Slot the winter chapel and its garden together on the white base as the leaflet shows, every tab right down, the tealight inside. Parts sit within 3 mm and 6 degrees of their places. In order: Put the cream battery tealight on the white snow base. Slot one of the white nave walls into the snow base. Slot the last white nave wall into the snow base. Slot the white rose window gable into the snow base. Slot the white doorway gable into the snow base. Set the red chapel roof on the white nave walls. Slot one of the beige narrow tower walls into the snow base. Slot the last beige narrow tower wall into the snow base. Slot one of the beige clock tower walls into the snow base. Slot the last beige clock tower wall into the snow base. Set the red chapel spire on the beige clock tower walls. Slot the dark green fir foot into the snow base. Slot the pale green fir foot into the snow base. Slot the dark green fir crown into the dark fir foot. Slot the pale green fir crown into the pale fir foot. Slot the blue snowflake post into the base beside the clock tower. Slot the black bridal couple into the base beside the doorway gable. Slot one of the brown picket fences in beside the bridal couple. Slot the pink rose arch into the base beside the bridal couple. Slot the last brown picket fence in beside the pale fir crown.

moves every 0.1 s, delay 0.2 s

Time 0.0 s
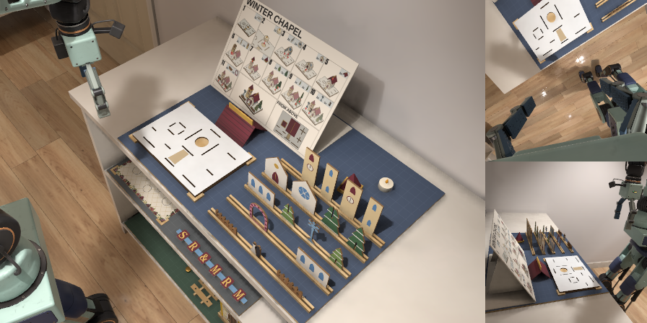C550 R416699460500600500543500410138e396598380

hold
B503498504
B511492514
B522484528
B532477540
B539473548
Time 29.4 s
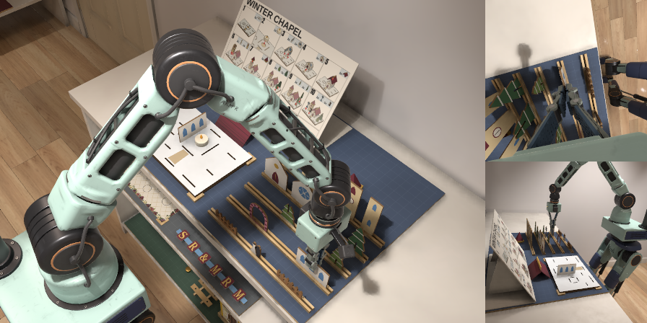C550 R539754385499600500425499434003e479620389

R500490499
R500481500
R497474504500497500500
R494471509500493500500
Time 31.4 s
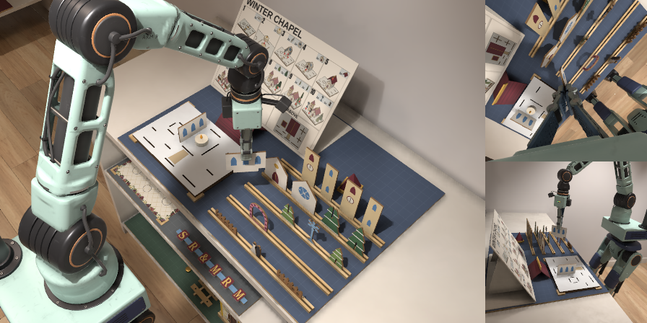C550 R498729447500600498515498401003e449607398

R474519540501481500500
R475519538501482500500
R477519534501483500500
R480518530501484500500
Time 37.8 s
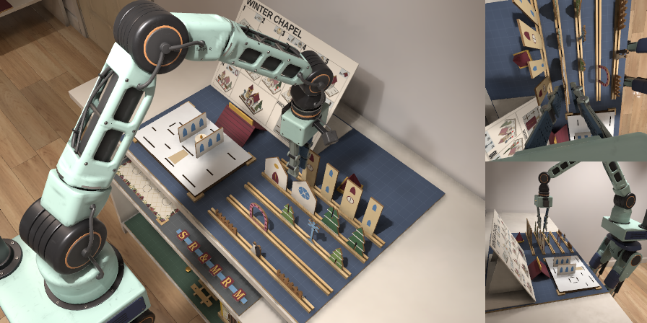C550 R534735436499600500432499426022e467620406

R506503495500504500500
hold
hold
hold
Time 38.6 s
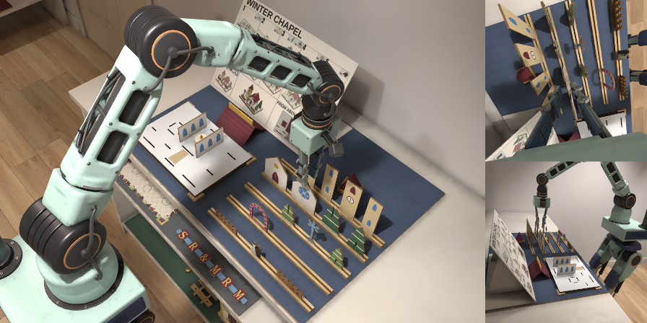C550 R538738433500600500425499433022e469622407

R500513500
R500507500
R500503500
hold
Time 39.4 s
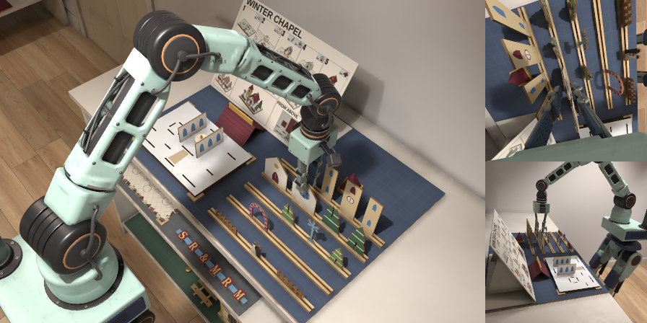C550 R538745434500600500425500433022e471625408

hold
hold
hold
R500498500
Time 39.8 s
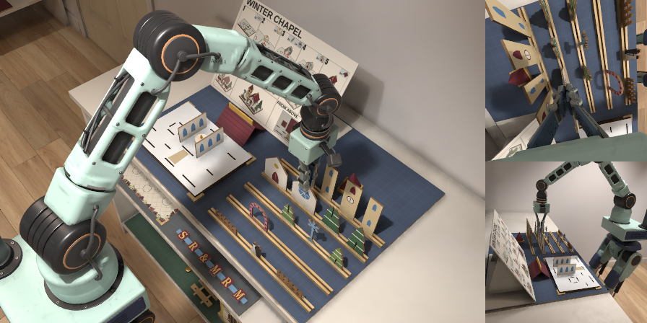C550 R538745434500600500425500433003e471625408

R499490500
R499480499
R502475499500502500500
R507475502500503500500
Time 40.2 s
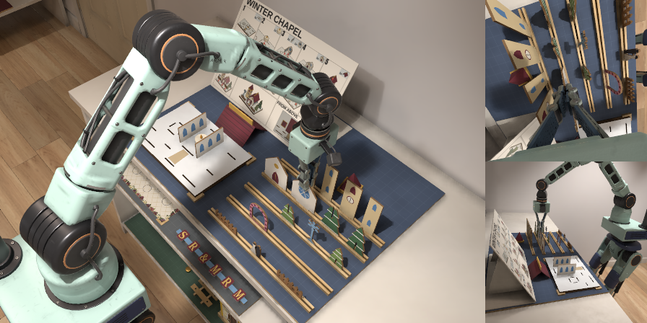C550 R538742434500600500426500433003e469623407

R509478508499503500500
R507482514499504501500
R500487522500504500500
R493491528500504500500
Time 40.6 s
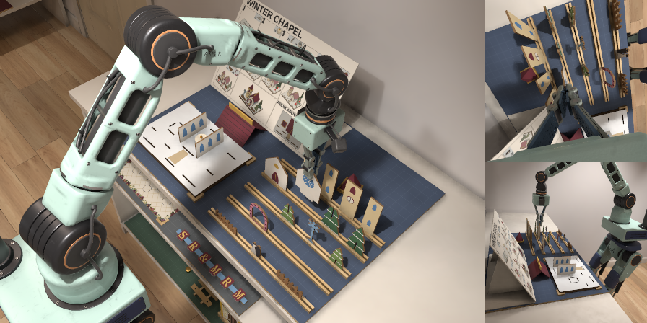C550 R540732435500600499423499437003e469622407

R484494533500503500500
R477497537500502500500
R471499540
R467501541
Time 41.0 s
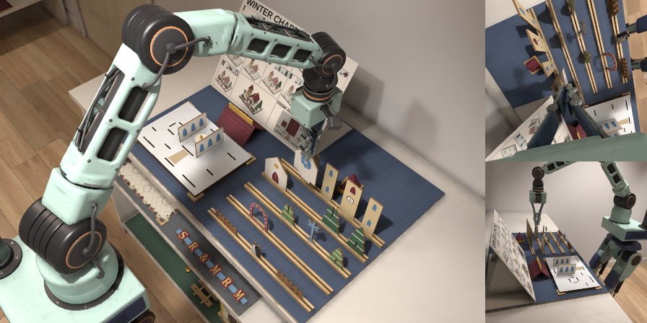C550 R536728448499600499419499441003e464623412

R464503540
R463503538501499500500
R461504537501498500500
R459506537501498500500
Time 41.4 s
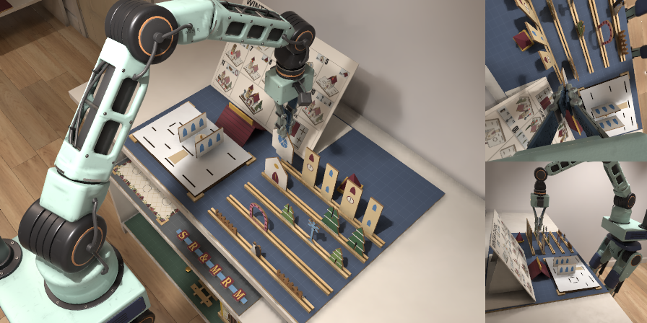C550 R521729466500600499419499441003e457624418

R459508535500498500500
R458508534500497501500
R459509531501497501500
R461509528501497500500
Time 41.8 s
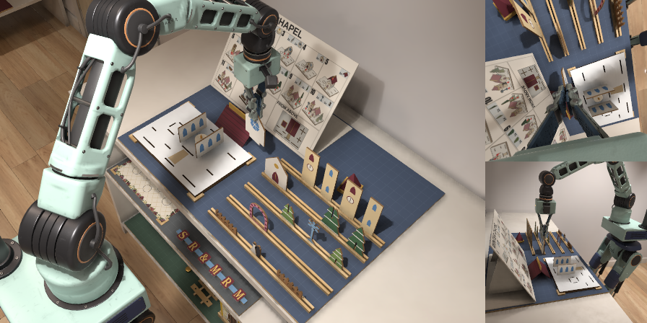C550 R503731482500600499421499438003e448626424

R464510522500497500500
R469510518500498500500
R477508512501498500500
R486505507
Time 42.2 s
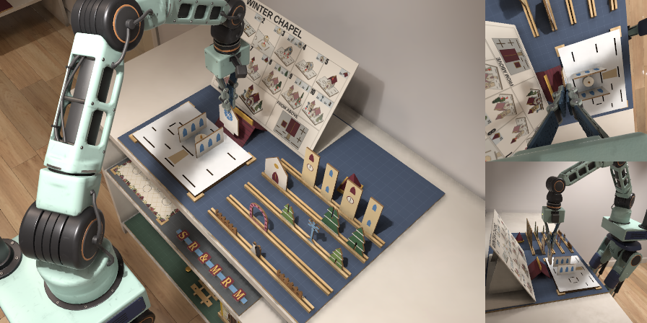C550 R487736493500600499424499435003e441629429

R493504503
R498504501
hold
hold
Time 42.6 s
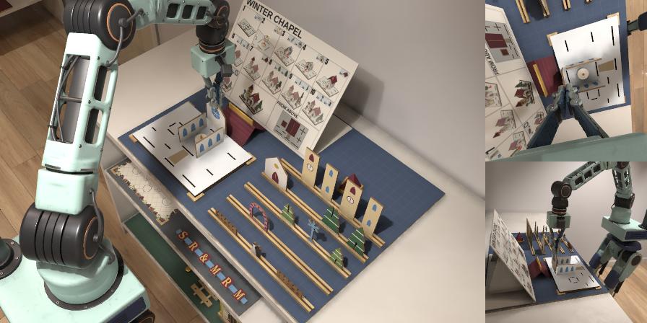C550 R481738496500600500425500434003e440629430

hold
hold
R499501499
R498502498499499500500
R497502498
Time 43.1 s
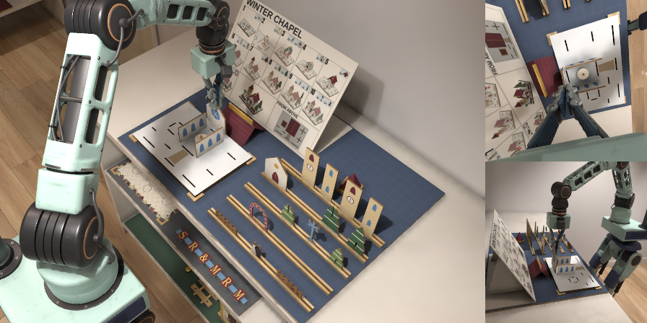C550 R481738496500600500425500434003e440629429

R497502497
R498503498
R500504499
R500505500
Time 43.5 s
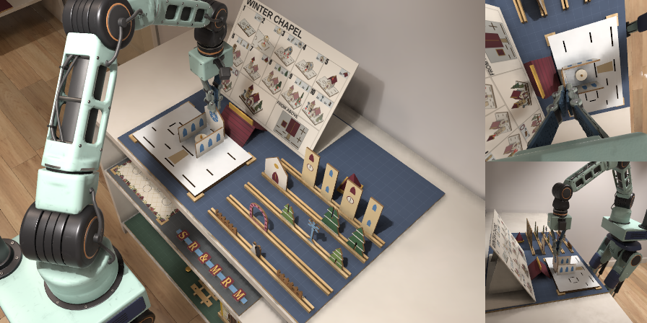C550 R480740495500600499426500433003e439629429

R500505500
R500505500
R500506500
R500506500
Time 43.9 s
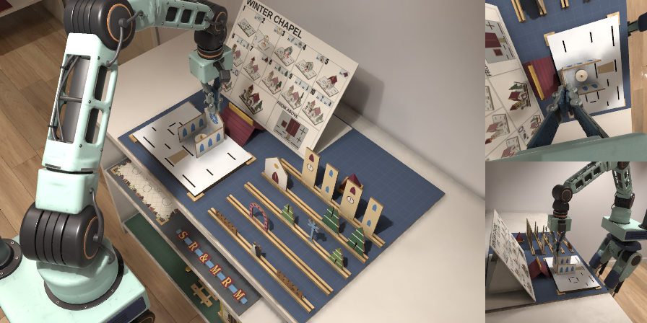C550 R480742495500600499425500433003e440630430

R500505500
R500505499
R500505499
R500500500
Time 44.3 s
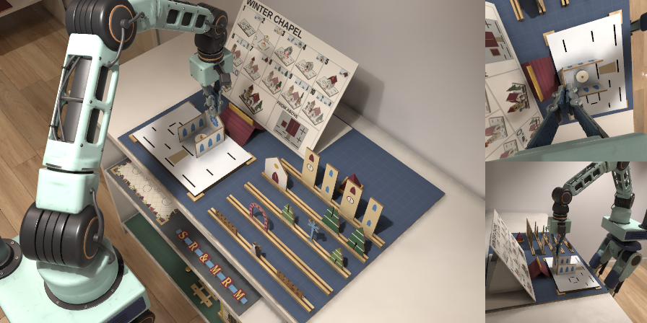C550 R480744495500600500426500433003e440631431

hold
hold
hold
hold
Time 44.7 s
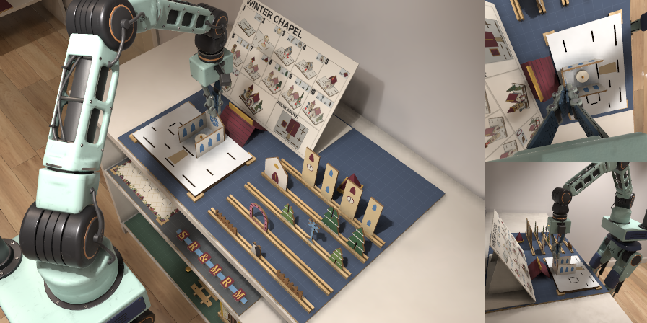C550 R480744495500600499425500433003e440631431

hold
R499500500500500500510
R499500500500500500509
R500500500
hold
R500498500
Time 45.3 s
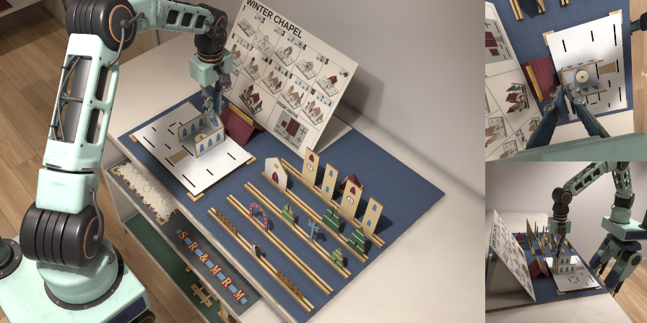C550 R480744495500600499425500433015e440631431

R500491500
R500483500
R500479500
R502479498500500500507
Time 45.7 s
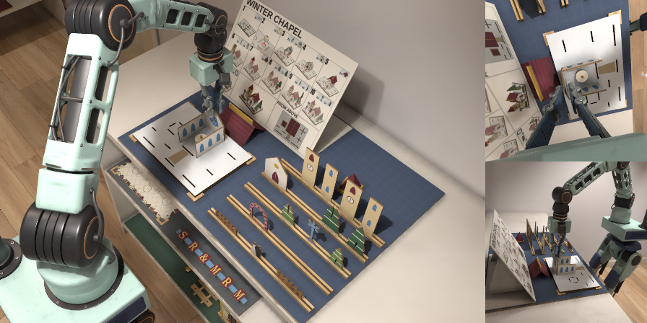C550 R480741495500600500425500433015e439629429

R508482492
R515486485
R522490478
R528494472
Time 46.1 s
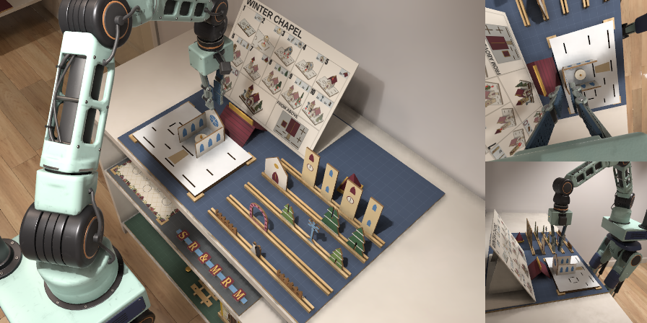C550 R482733492500600500426500433022e440625425

R532498467
R535500465
R536502463
R537505462
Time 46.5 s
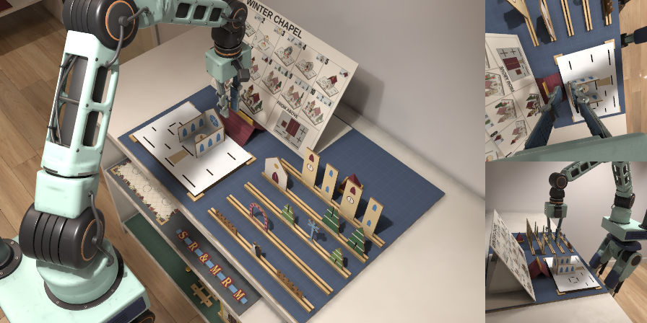C550 R495731479500600500425500433022e446620419

R537506463
R534507465
R529508469
R525508474
